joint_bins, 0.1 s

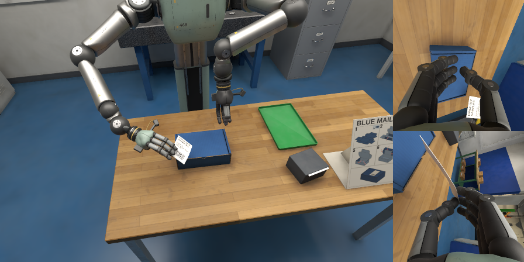R joints 53 58 -82 85 -2 26 72, 660 -202 187, 53 79 -29, 31 14 94, 0, tips 0 -7 144, 23 4 146, 0 6 148, -23 2 145. L joints 96 20 -110 110 -71 -22 -2, 523 57 180, 35 0 -94, 94 -3 35, 3, tips 0 11 145, 23 -10 147, 0 -10 147, -23 -10 147. Torso joints 830. Base. Camera 1211 -162 869, -69 9 -72, 17 98 -4

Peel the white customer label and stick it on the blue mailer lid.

135 123 123 134 120 122 124 0 128 127 129 128 128 128 128 128 128 128 128 128 128 128 128 128 128 128 128 7 128 128 128 128 128 128 128 128 128 128 128 128 127 128 128 128
